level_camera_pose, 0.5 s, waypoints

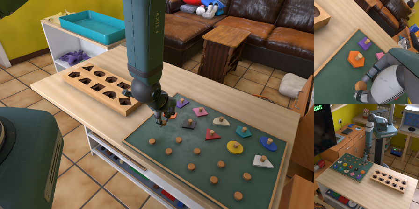R 48 499 505, 0 100 -1, 65 0 76, 9, tips 15 29 124, 15 63 125, 6 44 71. Base. Camera 559, 3 64 77, 100 -5 0
R512625376500600499565500576009t500500500i500500500m500500500 B500500500

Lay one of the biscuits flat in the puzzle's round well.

R492623412499600499541501591006t500502499i500498499
